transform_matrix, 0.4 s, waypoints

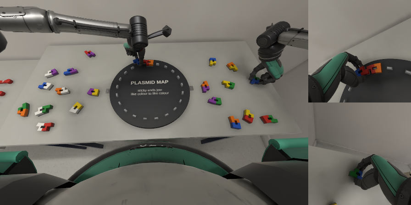R 421 -512 17, 1 1 -100, -48 -88 -1, 25, tips 15 26 124, 24 66 126, 6 66 125, -10 42 56, -22 42 51. L 536 48 49, 0 1 -100, -95 -33 0, 25, tips 15 -27 124, 24 -66 126, 7 -67 125, -10 -42 56, -22 -42 51. Base. Head -2 58. Camera 108 -3 442, 44 -2 -90, -4 -100 0
right matrix: 0.875 -0.483 0.011 0.421 -0.483 -0.875 0.008 -0.512 0.006 -0.012 -1.000 0.017; gripper: 0.025; thumb: 0.015 0.026 0.124; index: 0.024 0.066 0.126; middle: 0.006 0.066 0.125; ring: -0.010 0.042 0.056; little: -0.022 0.042 0.051
left matrix: 0.325 -0.946 0.000 0.536 -0.946 -0.325 0.010 0.048 -0.009 -0.003 -1.000 0.049; gripper: 0.025; thumb: 0.015 -0.027 0.124; index: 0.024 -0.066 0.126; middle: 0.007 -0.067 0.125; ring: -0.010 -0.042 0.056; little: -0.022 -0.042 0.051
base: 0.000 0.000 0.000
head: -0.044 1.017

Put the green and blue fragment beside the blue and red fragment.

right gripper: 0.010; thumb: 0.017 0.049 0.117; index: 0.022 0.054 0.122; middle: 0.006 0.055 0.121; ring: -0.010 0.041 0.057; little: -0.021 0.041 0.051
left matrix: 0.325 -0.946 0.000 0.537 -0.946 -0.325 0.010 0.045 -0.009 -0.003 -1.000 0.045; gripper: 0.010; thumb: 0.017 -0.049 0.117; index: 0.022 -0.054 0.122; middle: 0.006 -0.056 0.121; ring: -0.011 -0.042 0.056; little: -0.021 -0.041 0.051
